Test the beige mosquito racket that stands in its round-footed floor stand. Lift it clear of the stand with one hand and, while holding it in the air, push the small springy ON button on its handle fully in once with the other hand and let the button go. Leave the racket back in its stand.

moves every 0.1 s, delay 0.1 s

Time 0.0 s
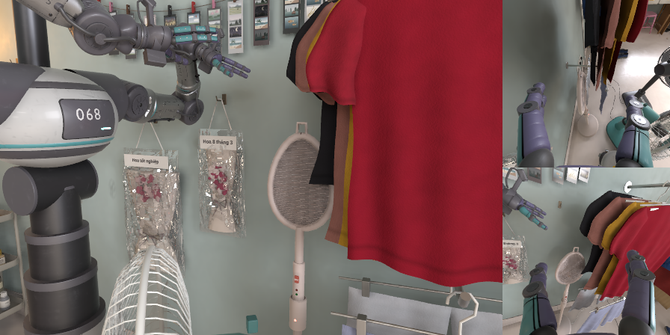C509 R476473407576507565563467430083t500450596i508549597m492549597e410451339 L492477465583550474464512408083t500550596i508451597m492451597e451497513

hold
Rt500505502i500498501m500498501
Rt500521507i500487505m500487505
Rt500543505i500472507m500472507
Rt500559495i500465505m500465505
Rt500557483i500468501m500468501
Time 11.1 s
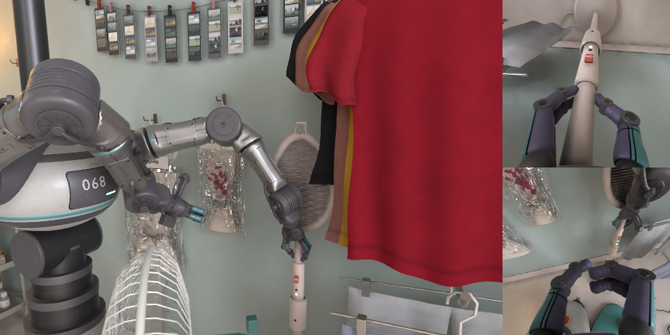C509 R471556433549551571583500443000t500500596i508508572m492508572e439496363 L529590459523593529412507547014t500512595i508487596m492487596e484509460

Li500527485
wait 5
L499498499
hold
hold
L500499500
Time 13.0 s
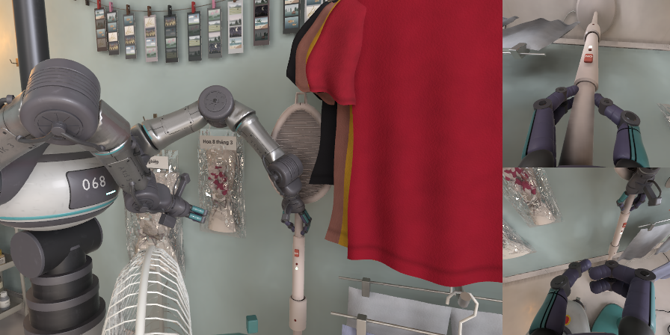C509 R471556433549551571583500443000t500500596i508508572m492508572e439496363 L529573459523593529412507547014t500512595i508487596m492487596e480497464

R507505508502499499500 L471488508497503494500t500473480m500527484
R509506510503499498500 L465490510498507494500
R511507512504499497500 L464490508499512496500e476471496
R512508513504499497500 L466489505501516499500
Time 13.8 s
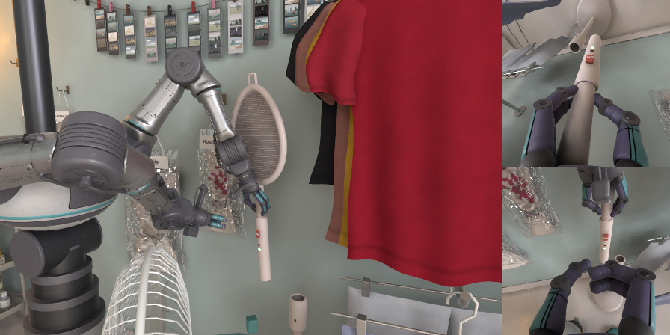C509 R481563444548540578585500447000t500500596i508508572m492508572e446512367 L504560463538591516434515573013t500511594i508486597m492487597e461475465

R511508513504499498500 L485483490502516502500
R510506511503499498500 L488484489502514502500
R508505508502499498500 L490487491501511501500
R505504506502499499500 L493490493500507501500
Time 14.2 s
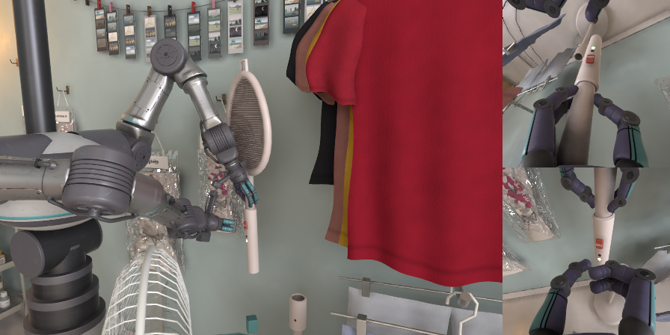C509 R486566449548534581586500449000t500500596i508508572m492508572e447523369 L498554458540591510452512587013t500511594i508487597m492487597e453469468

R503502504 L496494495500504501500
L498497498
R501500500500500499500
R500500500
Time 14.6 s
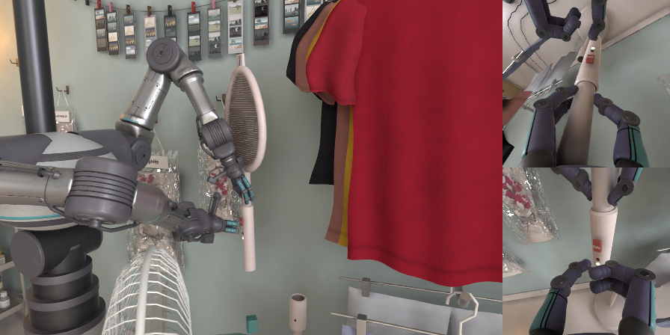C509 R487567450547533582586501450000t500500596i508508572m492508572e447526370 L496552457539592508456511589013t500511594i508487597m492487597e450469471

hold
hold
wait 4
R505498503
R510497506
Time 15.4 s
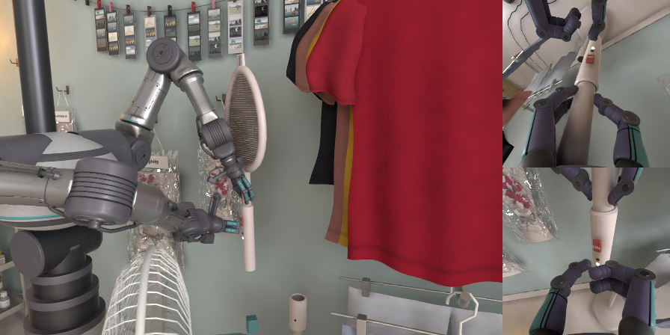C509 R487567450548533582586500450000t500500596i508508572m492508572e447527370 L496552457539592508456511589013t500511594i508487597m492487597e450469471

R511498507
R510499505 Lt500474483i500528483m500528483
R508499503
R507499502
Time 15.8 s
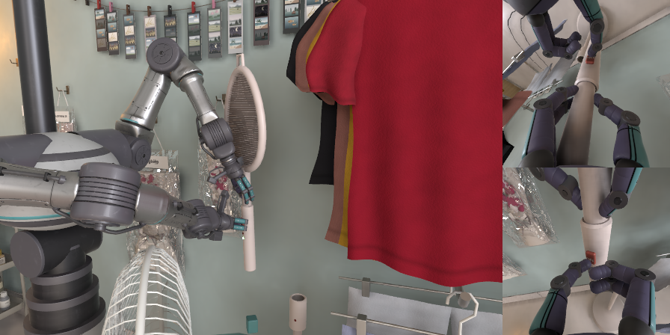C509 R492566453547533582586500450000t500500597i508508572m492508572e447529373 L496552457539592508456511589013t500512594i508487596m492487597e450469471

R505500502
R504500502
R503499502t500503499
R503499501t500503498
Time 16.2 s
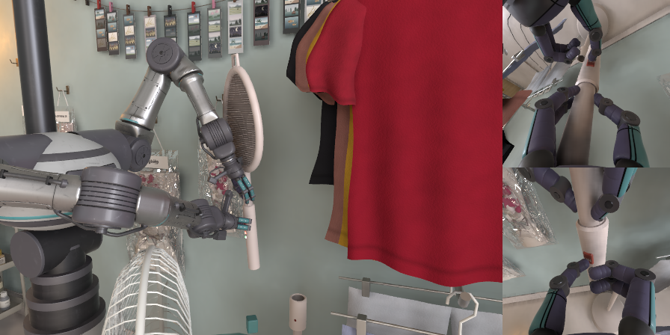C509 R493566454547533582587500450000t500498597i508508572m492508572e447530375 L497552457540591508456511589013t500512595i508488596m492487597e450469470

Rt500504498 Lt500473482i500526484m500528482
hold
hold
R492500497t500505498
R483499493
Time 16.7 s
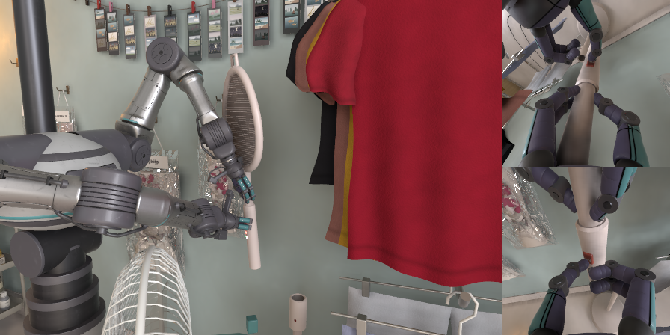C509 R494566454547533582587500450000t500497597i508508572m492508572e447530375 L497552457540591508456511589013t500512595i508488596m492487597e450469470

R479498489497500502500t500505498
R480497487493499504500t500501500 L499500501
R486496486489498506500t500498501 L501503503499498499500
R490496486486497508500 L503506505499495499500
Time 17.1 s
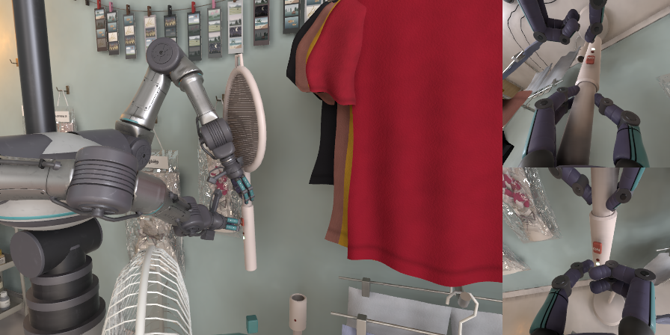C509 R487565450547536581587500450000t500503595i508508572m492508572e447521371 L496552457540591508456511589013t500512595i508488596m492487597e450469471

R493496487487498508500 L504509507499493498500
R494496489489498506500 L505511509498491498500e511503483
R495496491491498505500 L506513509497489498500e514507496
R496497494493499504500 L508513509497487497500e517512513
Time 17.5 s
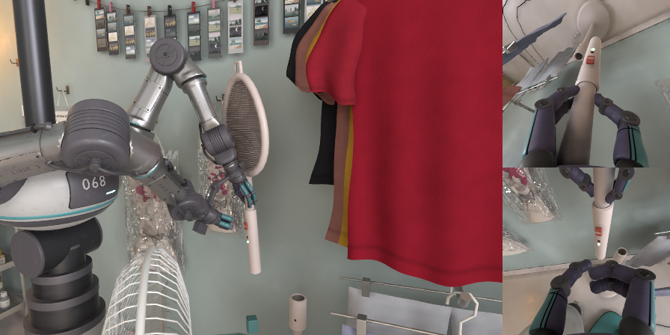C509 R483564444539556573588500453000t500500596i508508572m492508572e445507373 L498556460541591510448514584013t500512595i508488596m492487597e453469465

R498498497496500502500 L511514509497485496500e518515518
R499499499498500501500 L514513507496484496500
L517512504496484497500
R500500500 L519510501496484498500
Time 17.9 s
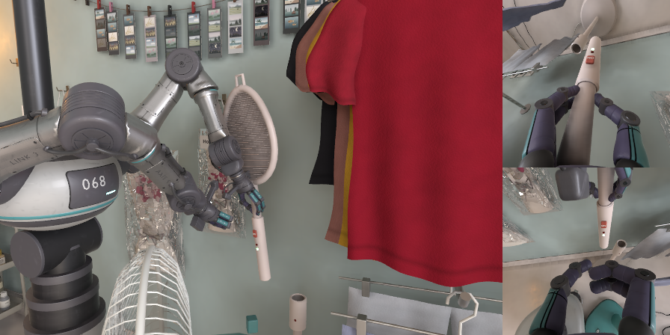C509 R482563442536563569589500454000t500500596i508508572m492508572e444502375 L502561463543589514434520573013t500512595i508488596m492487597e461475471

L521509498496485498500
L522507496497487499500
L523507494498491499500
L522507493498495499500
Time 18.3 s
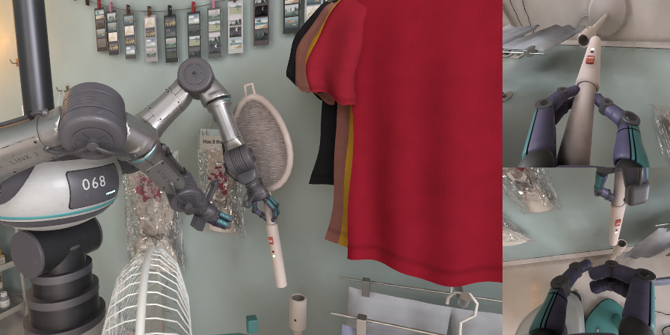C509 R482564442535563569589500454000t500500596i508508572m492508572e444502375 L512566463542589519419526553013t500512595i508488596m492488597e468481468

L517507494
L512507496
L507505498
hold
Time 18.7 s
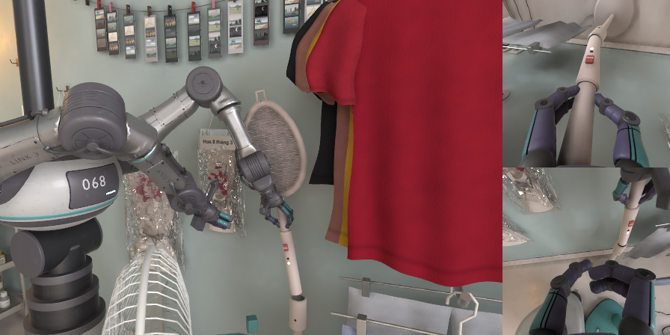C509 R482564442535563569589500454000t500500596i508508572m492508572e444502375 L520570461541589519417528549013t500512595i508488596m492488597e473486465

hold
hold
hold
L501501502500501500500
L501504503500502500500
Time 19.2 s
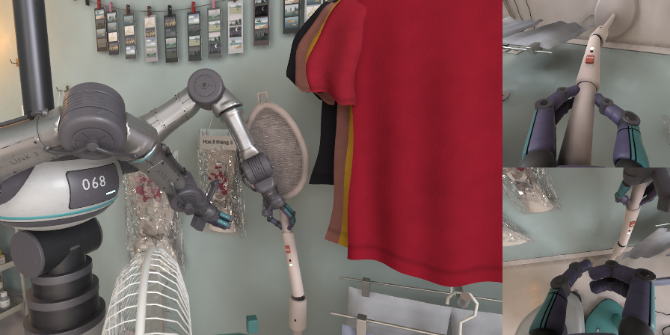C509 R482564442535563569589500454000t500500596i508508572m492508572e444502375 L521571461542589519417528549013t500512595i508488596m492488597e474487465

L500505503
L499504501
L498502501
L497501501
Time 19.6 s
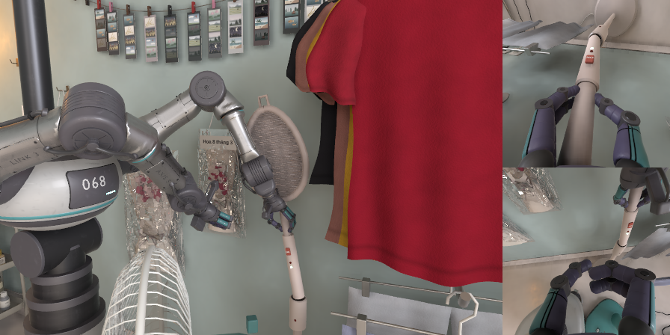C509 R482564442535563569589500454000t500500596i508508572m492508572e444502375 L521573462542589518418528550013t500512595i508488596m492488597e475488465

L498501500
L500502499501500501500
L503502498502500502500
L504502498501500503500
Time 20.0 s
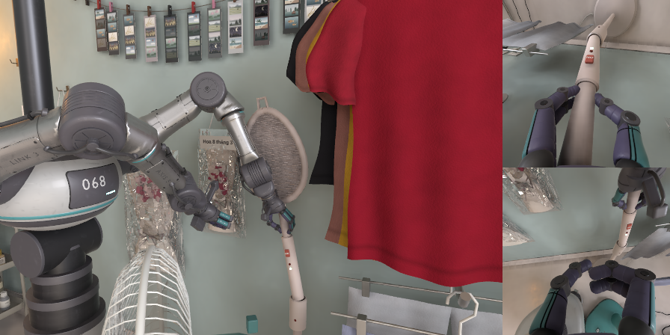C509 R482564442535563569589500454000t500500596i508508572m492508572e444502375 L521574462542589519418528550013t500512595i508488596m492488597e475489465

L503501499
hold
hold
hold
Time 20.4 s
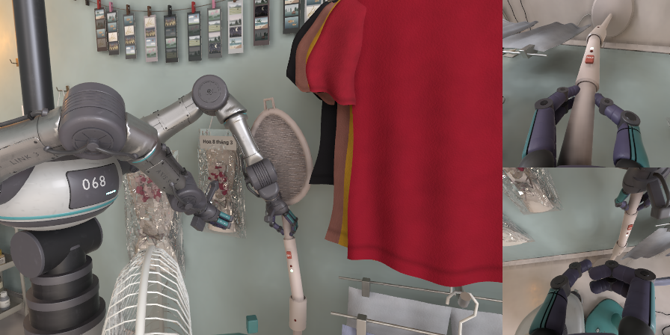C509 R482564442535563569589500454000t500500596i508508572m492508572e444502375 L522575462539590520417525550013t500512595i508488596m492488597e476490465

L505500498502500503500
L510502495503500506500e507511499
L512506494503500507500
L512509494503500507500
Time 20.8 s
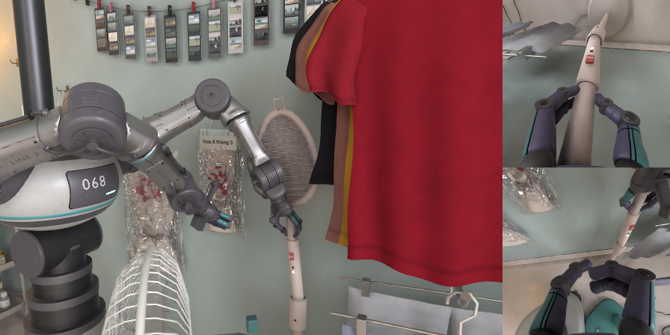C509 R482563442535563569589500454000t500500596i508508572m492508572e444502375 L525576460534591522416519551013t500512595i508488596m492488597e477493465

L509514496503500506500
L506519497502500505500
L503522498
L501522499
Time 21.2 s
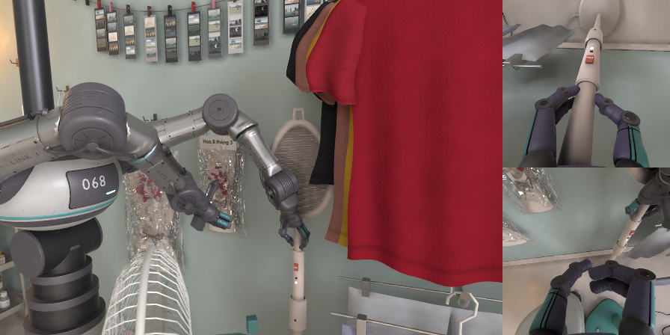C509 R482564442535563569589500454000t500500596i508508572m492508572e444502375 L529583459526593526415510551013t500512595i508488596m492488597e482502464

L500516499
L500510500
L500504500
hold
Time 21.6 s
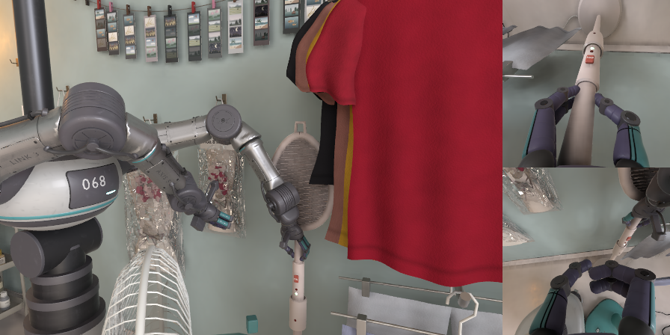C509 R482564442535563569589500454000t500500596i508508572m492508572e444502375 L529590459526593526415510551013t500512595i508488596m492488597e484508462

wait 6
Lt500485494i500515494m500516493
Lt500499500i500501500m500501500
Lt500501500i500499500m500499500
hold
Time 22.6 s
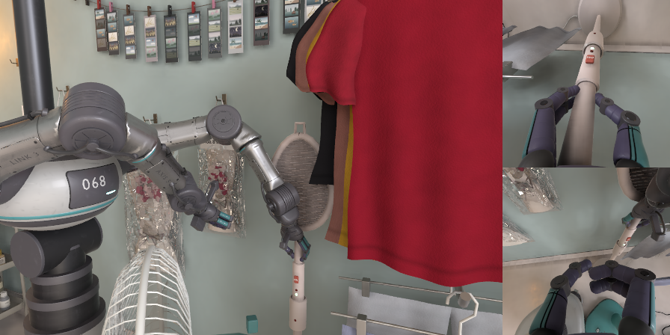C509 R482564442535563569589500454000t500500596i508508572m492508572e444502375 L529590459526593525415510551014t500513595i508488597m492487597e484508462

Lt500500499i500500499m500500499
Lt500500499i500500499m500500499
Lt500504500i500495500m500496500
Lt500507500i500493500m500493500
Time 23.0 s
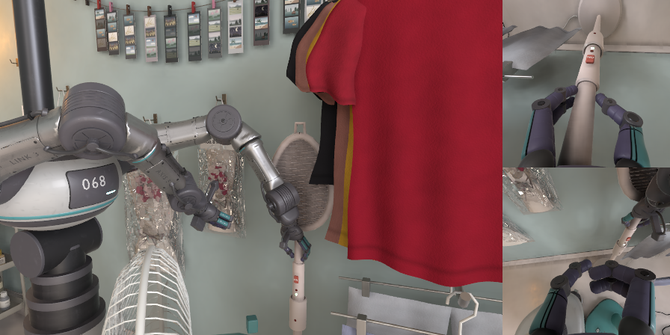C509 R482564442535563569589500454000t500500596i508508572m492508572e444502375 L529590459526593525415510551019t500515595i508486596m492485597e484508462

hold
Lt500503501m500497500
L496500496t500502501i500498501m500498500
L488500489t500505500i500495500m500495500
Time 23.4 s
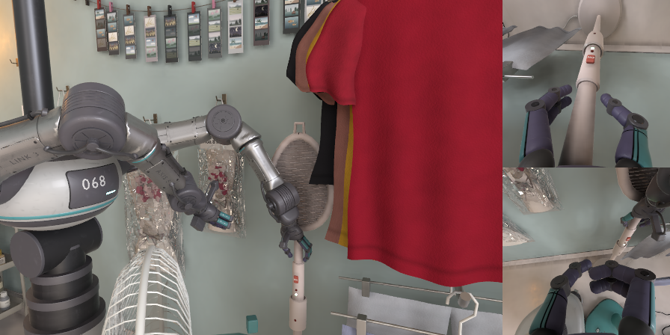C509 R482564442535563569589500454000t500500596i508508572m492508572e444502375 L529590459526593525415510551032t500522596i508479596m492479597e484508462

L481499481t500508500i500492500m500492500e496488480
L476498475t500510500i500490500m500490500
L476497475t500511500i500489500m500489500
L480497478
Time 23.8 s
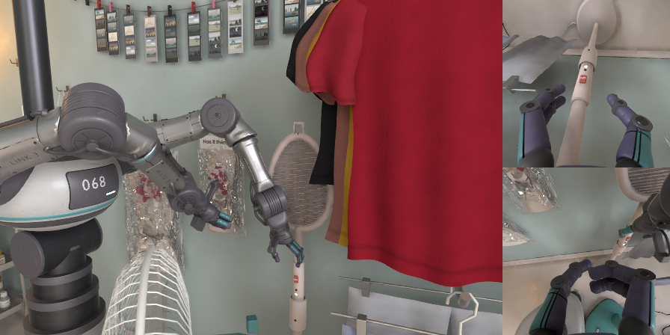C509 R482564442535563569589500454000t500500596i508508572m492508572e444502375 L522589451527593525415510551046t500529596i508472597m492472597e482504455

L486498485
L493498492
hold
Li500499500
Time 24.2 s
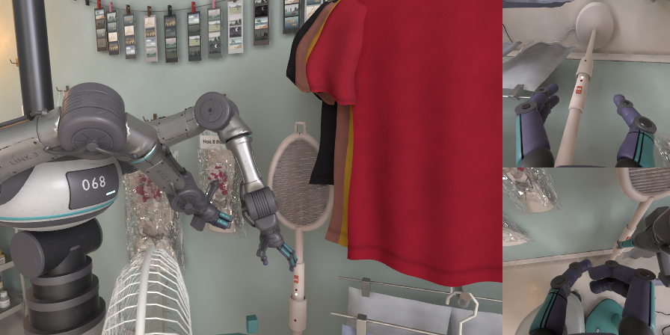C509 R482563442535563569589500454000t500500596i508508572m492508572e444502375 L516588444527593526415510551061t500537596i508465597m492465597e481500449

hold
hold
hold
hold
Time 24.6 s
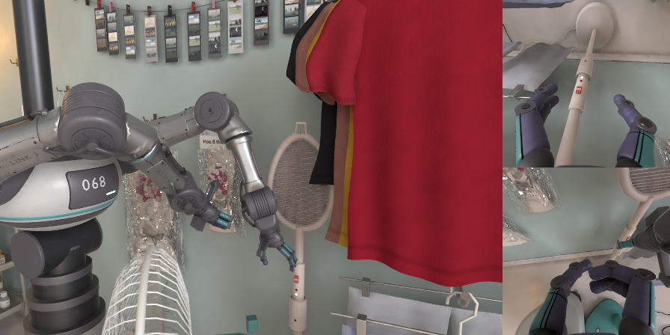C509 R482563442535563569589500454000t500500596i508508572m492508572e444502375 L516588444526593525415510551061t500537596i508464597m492464597e481500449

hold
hold
hold
hold
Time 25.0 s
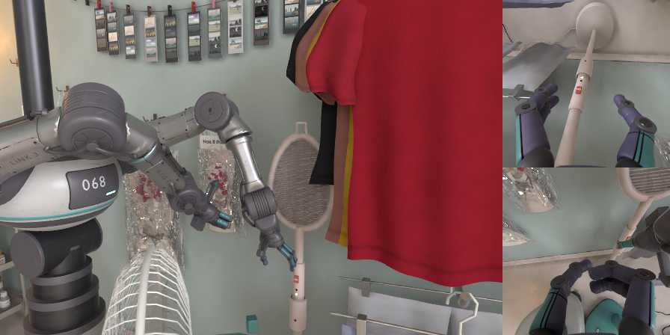C509 R482563442535563569589500454000t500500596i508508572m492508572e444502375 L516588444526593525415510551061t500537596i508464597m492464597e481500449

hold
hold
hold
hold
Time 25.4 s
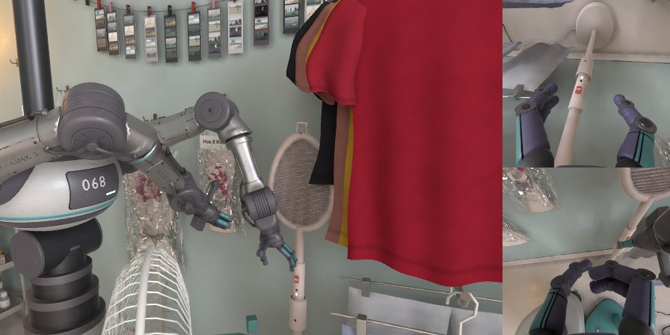C509 R482563442535563569589500454000t500500596i508508572m492508572e444502375 L516588444526593525415510551061t500537596i508464597m492464597e481500449

hold
hold
hold
hold
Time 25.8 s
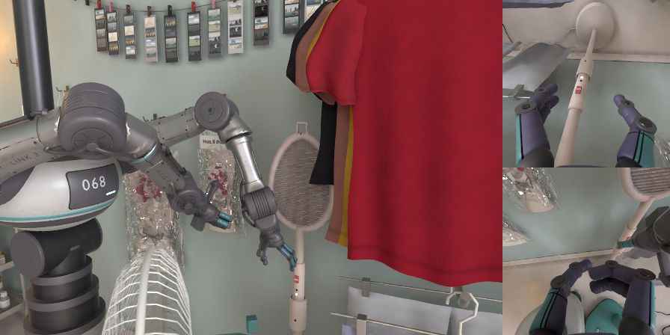C509 R482563442535563569589500454000t500500596i508508572m492508572e444502375 L516588444526593525415510551061t500537596i508464597m492464597e481500449

done
